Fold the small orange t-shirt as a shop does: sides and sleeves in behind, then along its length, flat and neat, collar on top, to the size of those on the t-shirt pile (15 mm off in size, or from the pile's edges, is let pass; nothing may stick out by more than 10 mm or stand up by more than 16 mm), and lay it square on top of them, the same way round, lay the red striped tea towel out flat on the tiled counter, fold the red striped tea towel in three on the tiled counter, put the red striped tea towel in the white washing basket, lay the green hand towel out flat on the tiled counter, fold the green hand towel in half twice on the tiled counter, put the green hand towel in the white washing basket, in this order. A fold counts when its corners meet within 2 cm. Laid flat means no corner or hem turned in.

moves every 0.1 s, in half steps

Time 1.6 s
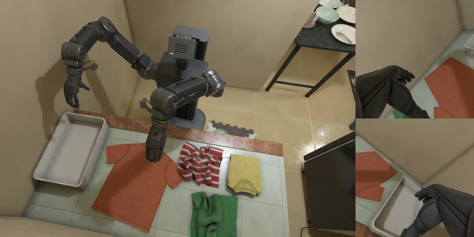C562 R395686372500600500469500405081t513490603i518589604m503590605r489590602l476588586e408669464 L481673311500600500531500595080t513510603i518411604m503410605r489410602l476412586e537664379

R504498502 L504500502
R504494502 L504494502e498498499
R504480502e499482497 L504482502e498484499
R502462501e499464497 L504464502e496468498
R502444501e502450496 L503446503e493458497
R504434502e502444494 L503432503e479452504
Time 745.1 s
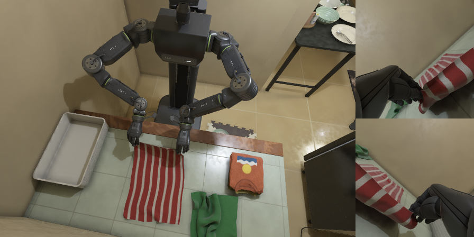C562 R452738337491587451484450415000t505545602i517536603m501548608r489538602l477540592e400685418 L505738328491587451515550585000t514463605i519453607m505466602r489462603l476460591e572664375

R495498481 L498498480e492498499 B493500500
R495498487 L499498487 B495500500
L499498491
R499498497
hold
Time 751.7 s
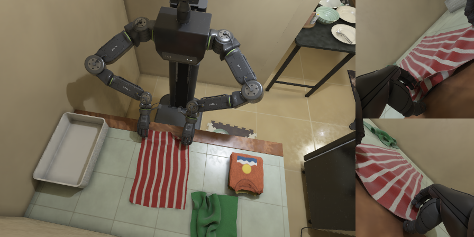C562 R460756361497597476490475404037t513515605i518563605m504564605r490564602l477566592e399689423 L514757351495598480524521595036t513485604i518436605m503436605r489436602l477434592e589684383

R502498512 L500498496527500494500e486472492
R503496512502500501500 L499496497527500492500
R503496514 L501496498527500494500t500501500
R503496512504502500500 L499496502525498493500
R502496512507502499500 L502498505522498494500
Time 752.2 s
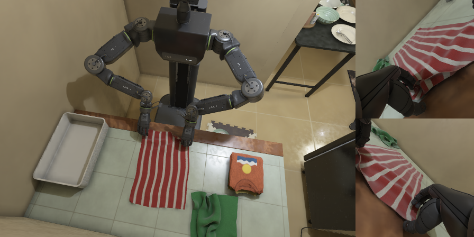C562 R461756363497597477490477403037t513515605i518563605m504564605r490564602l477566592e399690423 L514757351500600499524501597036t513485604i518436605m503436605r489436602l477434592e587678381

R502496512510500498500 L502496512519498495500
R502494512510500498500 L504496517517498496500
R503494512512500498500 L504496521517498496500
R503494512512500498500 L506496522517500496500
R502494510511500500500 L506496522515500496500
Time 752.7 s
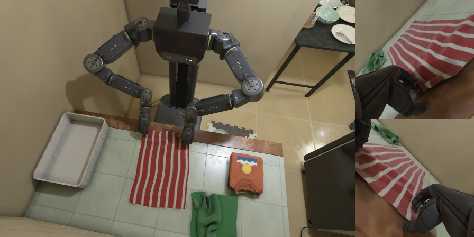C562 R461755366498599484489484402037t513515605i518563605m504564605r490564602l477566592e399688423 L515756354503599512523487597036t513485604i518436605m503436605r489436602l477434592e587676381

R501494507 L506496522
R501492507506500501500 L506498522
R501490507 L506498522e500494500
R501488507504500500500 L508498523
R501486507505500498500 L508498523
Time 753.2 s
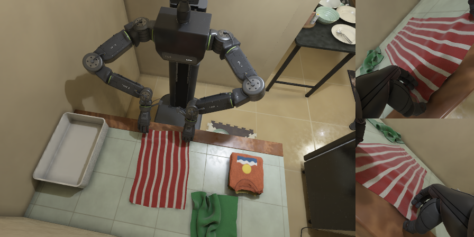C562 R461754367498599489489489401037t513515605i518563605m504564605r490564602l477566592e399686423 L516756359504599516523483596036t513485604i518436605m503436605r489436602l477434592e587675381

R501484507505500498500 L508498523
R501482507504500500500e499482497 L507498525
R502480505504500500500 L507498525
R500480504504500500500 L507500525
R501484503504500500500 L507500520
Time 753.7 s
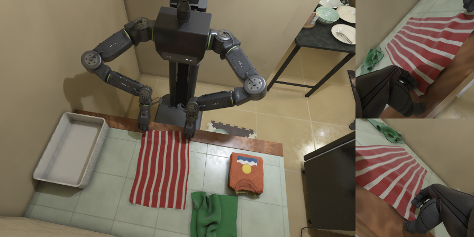C562 R462750368499600492489492401037t513515605i518563605m504564605r490564602l477566592e398683423 L517756363504599516523483596036t513485604i518436605m503436605r489436602l477434592e589675382

hold
hold
hold
hold
L500490504
L501480507
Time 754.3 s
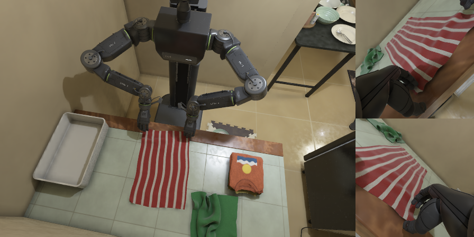C562 R462749368499600494489494401037t513515605i518563605m504564605r490564602l477566592e398682423 L518756365504599516523483596036t513485604i518436605m503436605r489436602l477434592e590675382

L502472510
L502468510
L501468509
L501470509
R499498502
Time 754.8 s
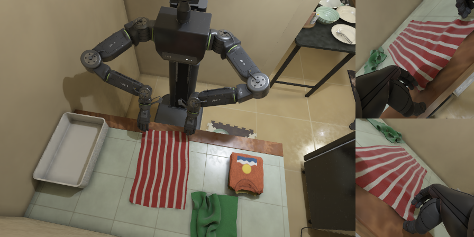C562 R462749368499600494489494401037t513515605i518563605m504564605r490564602l477566592e398682423 L518750366504599516523483596036t513485604i518436605m503436605r489436602l477434592e592672383

hold
L501496503
hold
hold
hold
R502478490502502501500t500502499r500497500l500497500 L496482483497498501500t500499500r500503500l500503500
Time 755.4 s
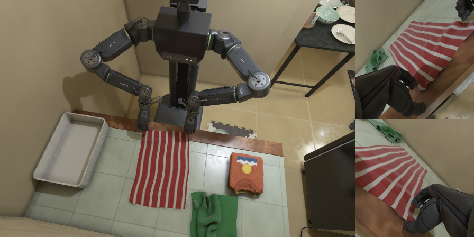C562 R461749368499600494489494401037t513515605i518563605m504564605r490564602l477566592e398682423 L518748367504599516523483596036t513485604i518436605m503436605r489436602l477434592e592671383

R501458477503502499500t501511498i500495500m500497499 L493466465492498503500t501490499i500505499m500503499e494478499
R501440463504504500500t500502500i500498500m500497500 L491450446488498503500t500498500i500502500m500503500r500502500l500502500
R500432454507504499500t500508499i500496500m500497500 L491442435485498504500t500493499i500504499
R498428445507504499500t501518495i500490498m500494499e517452481 L490438426483498504500t501483495i500510498m500506499e497484501
R496428437507504499500t499497500i500501500m500499500 L489434419481498505500t500497500i500501500m500501500e496476500
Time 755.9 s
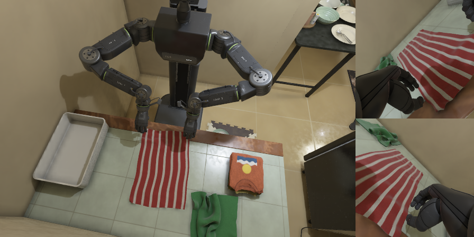C562 R461738360500600498487498401019t513527603i518557605m504560605r490561602l477563592e400675420 L516739355502600509522491597020t513475603i518443604m503440605r489439602l477437592e592667383

R494428432504504500500t499491502i500504501 L489434413483498504500t500507502i500497501e486468498
R492432427503504499500 L489434408488498503500t499512503
R490436422500504500500 L489436408493496501500
R488442421 L489438408
R489448419497504501500 L489442408497496501500i500499500
